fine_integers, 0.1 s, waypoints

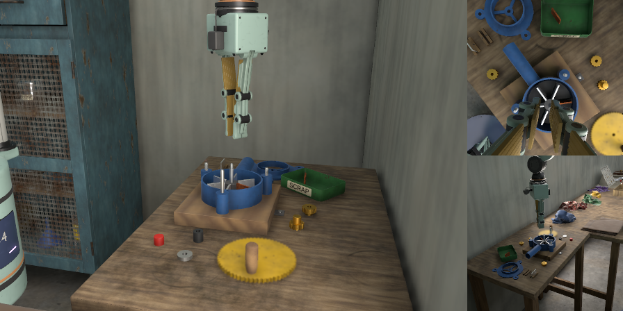R 674 157 189, 0 0 -100, 72 -69 0, 18. Base. Camera 877 -734 407, -22 93 -30, 97 23 1
67356,15687,18944,28883,12334,59,1802,0,0,0

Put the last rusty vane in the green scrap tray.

67967,14966,20136,29798,9880,-92,1800,44,-2,1
